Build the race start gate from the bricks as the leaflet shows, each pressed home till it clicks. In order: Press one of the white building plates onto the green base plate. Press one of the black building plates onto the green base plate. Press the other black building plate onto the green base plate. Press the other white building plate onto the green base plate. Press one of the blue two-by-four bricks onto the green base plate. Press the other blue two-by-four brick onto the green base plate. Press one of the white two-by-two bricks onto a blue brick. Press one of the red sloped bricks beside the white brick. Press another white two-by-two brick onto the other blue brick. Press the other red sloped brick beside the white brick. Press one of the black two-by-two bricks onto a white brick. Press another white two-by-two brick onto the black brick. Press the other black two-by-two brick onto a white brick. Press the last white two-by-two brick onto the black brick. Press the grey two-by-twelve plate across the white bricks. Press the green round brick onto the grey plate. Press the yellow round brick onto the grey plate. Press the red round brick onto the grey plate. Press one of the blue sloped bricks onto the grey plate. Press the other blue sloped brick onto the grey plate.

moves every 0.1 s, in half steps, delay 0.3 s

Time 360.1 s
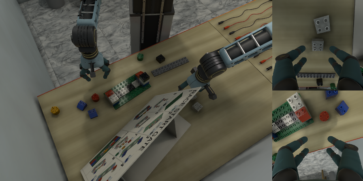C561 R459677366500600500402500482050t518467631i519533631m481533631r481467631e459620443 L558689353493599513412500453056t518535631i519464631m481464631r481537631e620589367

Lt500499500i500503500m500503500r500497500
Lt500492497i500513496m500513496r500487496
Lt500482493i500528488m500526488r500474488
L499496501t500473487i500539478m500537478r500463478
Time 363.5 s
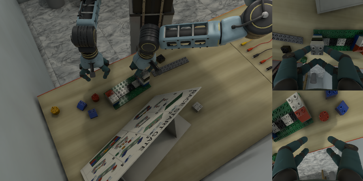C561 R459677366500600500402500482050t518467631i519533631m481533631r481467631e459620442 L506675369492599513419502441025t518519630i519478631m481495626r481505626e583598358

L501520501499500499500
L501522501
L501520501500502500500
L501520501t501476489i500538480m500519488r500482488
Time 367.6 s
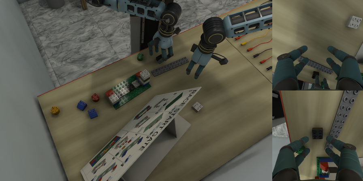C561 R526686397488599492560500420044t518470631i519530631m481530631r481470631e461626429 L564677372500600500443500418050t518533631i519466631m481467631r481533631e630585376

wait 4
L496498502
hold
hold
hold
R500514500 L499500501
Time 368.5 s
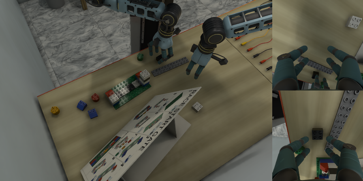C561 R526686397489599492560500420044t518470631i519530631m481530631r481470631e461626429 L564677372500600500443500418050t518533631i519466631m481467631r481533631e630585376

R500526500
R499532501
R499528501
R497518500
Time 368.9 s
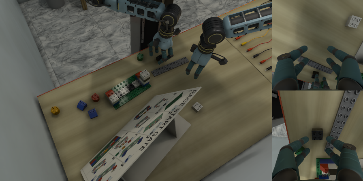C561 R526688397488599492560500420044t518470631i519530631m481530631r481470631e461626429 L563677372500600500443500418050t518533631i519466631m481467631r481533631e630585375

hold
hold
hold
R499500501t501506500i500494500m500494500r500506500
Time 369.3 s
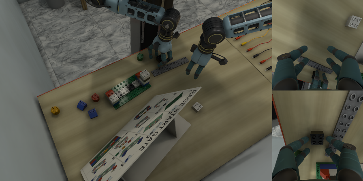C561 R526692396488599492560500420044t518470631i519530631m481530631r481470631e462626428 L563677372500600500443500418050t518533631i519466631m481467631r481533631e630586376

R499502501t501512500i500488500m500488500r500512500
Rt500512500i500488500m500488500r500512500
Rt500503499i500494499m500495499r500506499
R499500501t500512495i500480492m500483493r500518492
R499496501t500521490i500466483m500471485r500529484
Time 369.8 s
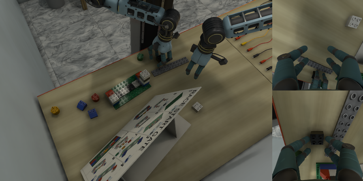C561 R526692396489599492560500420033t519476631i519525631m481525631r481475631e462626428 L563677372500600500443500418050t518533631i519466631m481467631r481533631e630586376

R499478501t500526488i500461478m500468481r500532480
R496454499499498499500i500462478m500479487r500521487
R480426480499484499500t500527488i500459476m500478487r500522487e474502487
R462410458500466500500r500521487
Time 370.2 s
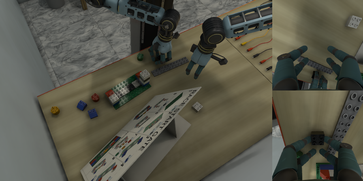C561 R526692396489599492560500420026t519479630i519521631m481507626r481494626e462626428 L563677372500600500443500418050t518533631i519466631m481467631r481533631e630586376

R439412427500444500500m500478486
R421426406501426501500
R410442391501414501500t500525488i500460477m500479486
R405454384500410500500
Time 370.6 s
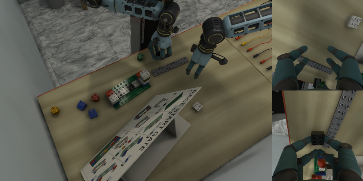C561 R524681393490599490567499426025t519480630i519521631m481505626r481495626e458626426 L564677372500600500443500418050t518533631i519466631m481467631r481533631e630585376

R403466380500408500500t500525489i500461478m500480487r500520487
R403474380500408500500
R403484380500406500500
R405496381499408499500
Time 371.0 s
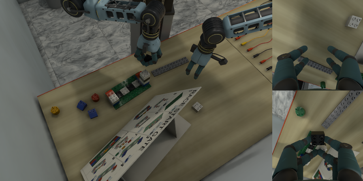C561 R509670375496599488594499466025t519480630i519521631m481505626r481495626e442626412 L563677372500600500443500418050t518533631i519466631m481467631r481533631e630585376

R411512389499414499500
R422528404499424499500
R443546431499446499500
R465558461499466499500
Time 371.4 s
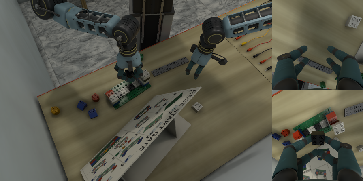C561 R492667353504599488597499523025t519480630i519521631m481505626r481495626e424616397 L563677372500600500443500418050t518533631i519466631m481467631r481533631e630585376

R485556484
R496544499
R500524503
R502510504
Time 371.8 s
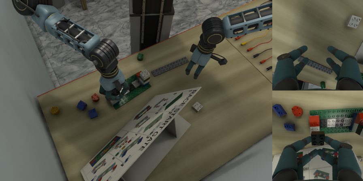C561 R481674339509599491582498557025t519480630i519521631m481505626r481495626e417609392 L563677372500600500443500418050t518533631i519466631m481467631r481533631e630585376

R500502503
hold
Rt500524490r500519488
hold
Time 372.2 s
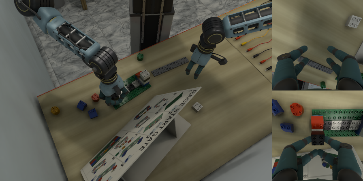C561 R480680338509599490581498559025t519480630i519521631m481505626r481495626e418610392 L563677372500600500443500418050t518533631i519466631m481467631r481533631e630585376

hold
R497500503501498499500
R496500504
hold
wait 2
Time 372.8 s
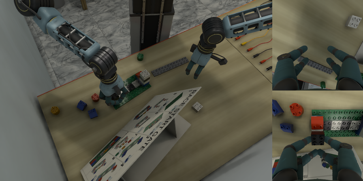C561 R480680338510599491580498560025t519480630i519521631m481505626r481495626e418610392 L563677372500600500443500418050t518533631i519466631m481467631r481533631e630586376

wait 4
R500502503
R500508503
R500514503
R501518501
R500522503
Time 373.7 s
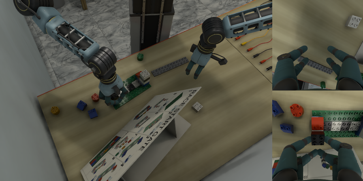C561 R480680339510599491580497560025t519480630i519521631m481505626r481495626e417609392 L563677372500600500443500418050t518533631i519466631m481467631r481533631e630585376

R500522503
R499520501t500525489i500462479r500520487
hold
Rt500526489i500461478
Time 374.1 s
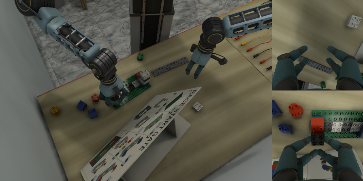C561 R480682339510599491580498560025t519480630i519521631m481505626r481495626e418610392 L563677372500600500443500418050t518533631i519466631m481467631r481533631e630585376

Rt500526488m500479486r500521486
Ri500460477
hold
R500518503
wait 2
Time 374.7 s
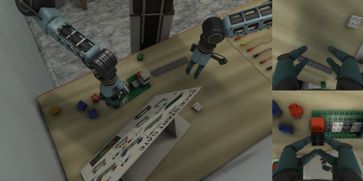C561 R480682339509599492580498560024t519480629i519521631m481505626r481495626e418610392 L563677372500600500443500418050t518533631i519466631m481467631r481533631e630586375

R500512503t500514495i500478491m500488493r500512493
R500508503t500501500i500501500m500499500r500499500
R499504501t500498500i500502500m500502500r500498500
R500498503t500496500i500504500m500504500r500496500
R500494503t500489500i500509500m500517502r500484502
Rt500486501i500512500m500521504r500479504
Rt500492501i500507500m500519504r500480504
R499494501t500498501m500513502r500487503
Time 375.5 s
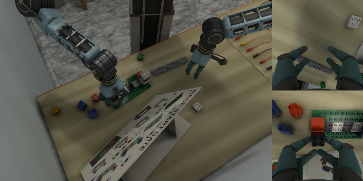C561 R480682339510599492580497560031t519477630i519524631m481508626r481492626e418610392 L563677372500600501443500418050t518533631i519466631m481467631r481533631e630586376

R500482500r500492501
R500466500m500504500
R501454501
R500450503
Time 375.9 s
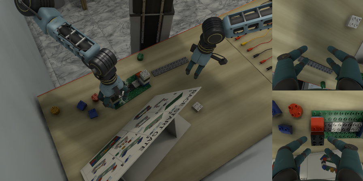C561 R480682339510599491580497560051t519466631i519533631m481528630r481472630e418610392 L563677372500600500443500418050t518533631i519466631m481467631r481533631e630585376

R500456503
R499468501
R500482500
hold
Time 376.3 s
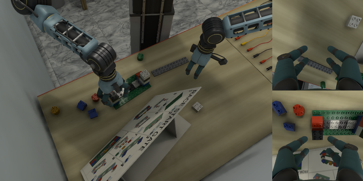C561 R480674339510599491580497560050t519467631i519533631m481532630r481468631e416608392 L563677372500600500443500418050t518533631i519466631m481467631r481533631e630585376

hold
R500500503
hold
hold
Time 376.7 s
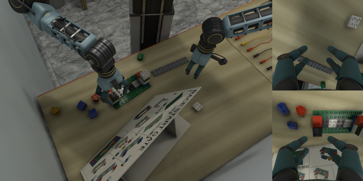C561 R479670339510599491580497560050t519467631i519533631m481532630r481467631e415607391 L563677372500600500443500418050t518533631i519466631m481467631r481533631e630585376

hold
B499499500
B495493496
B487481489
B477468483
B471460479
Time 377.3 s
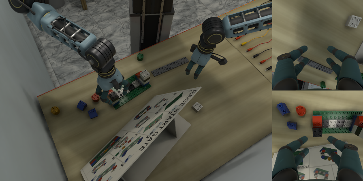C561 R479670339510599491580497560050t519467631i519533631m481532630r481467631e415607391 L563677372500600500443500418050t518533631i519466631m481467631r481533631e630585376

B469457477
B470460477
B476467482
B485479488
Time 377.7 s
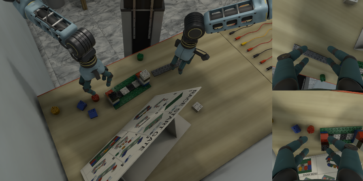C561 R459670351509599491583497555050t519467631i519533631m481532630r481467631e400606405 L545677380500600500438500421050t518533631i519466631m481467631r481533631e615586379

B494492495
hold
hold
hold
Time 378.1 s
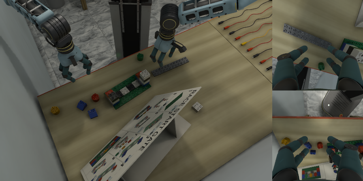C561 R442670363510599490586497551050t519467631i519533631m481532630r481467631e385607420 L529677388501600500435500424050t518533631i519466631m481467631r481533631e597585383

hold
hold
hold
hold
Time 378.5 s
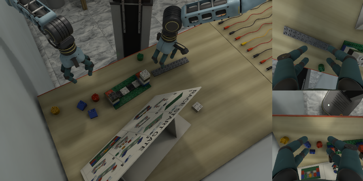C561 R444670362509599490586497551050t519467631i519533631m481532630r481467631e385607421 L531677386500600501435500424050t518533631i519466631m481467631r481533631e597585383

hold
hold
hold
hold
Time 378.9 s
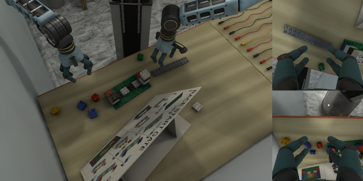C561 R443670362509599490586497551050t519467631i519533631m481532630r481467631e384607421 L530677387500600500435500424050t518533631i519466631m481467631r481533631e597586383

L510498485500498500500t500508500i500493500m500492500r500508500
L522496463500492500500t500511500i500490500m500489500r500511500
L540494434499478501500
L553494410497460503500i500494500m500494500r500506500
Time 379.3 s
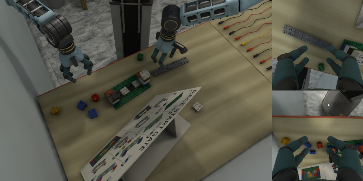C561 R443670362509599490586497551050t519467631i519533631m481532630r481467631e384607421 L530677387500600500435500424051t518533631i519466631m481467631r481533631e597585383

L564496394496438504500
L569498385495422506500
L569502385495410509500e519482517
L567506388496406510500
